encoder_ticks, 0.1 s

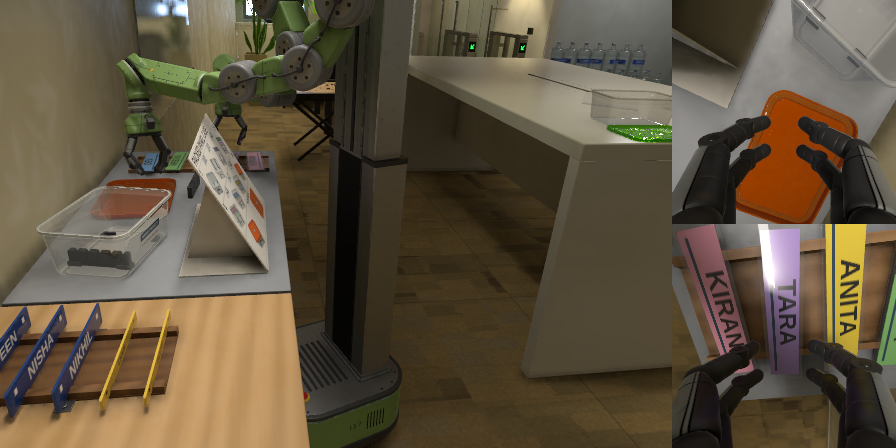R joints 78 -38 69 71 46 -128 -8, 149 -511 927, 0 0 -100, 91 -40 0, 51, tips 18 -34 146, 18 34 146, -18 34 146, -18 -33 146. L joints -44 30 32 35 40 -132 -84, 484 -142 970, 0 19 -98, 100 9 2, 30, tips 18 23 147, 18 -23 147, -18 -23 147, -18 23 147. Torso joints 822. Base. Camera 658 1245 1410, -44 -80 -41, -88 47 3
2933,1611,2839,2857,2568,593,1953,51,18,-34,146,18,34,146,-18,34,146,-18,-33,146,1550,2392,2413,2443,2502,551,1091,30,18,23,147,18,-23,147,-18,-23,147,-18,23,147,822,0,0,2048

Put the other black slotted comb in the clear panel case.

2933,1611,2839,2857,2569,593,1954,51,18,-33,147,18,34,147,-18,34,147,-18,-34,146,1479,2392,2398,2443,2491,570,1065,30,18,23,147,18,-23,147,-18,-23,147,-18,23,146,822,0,0,2048
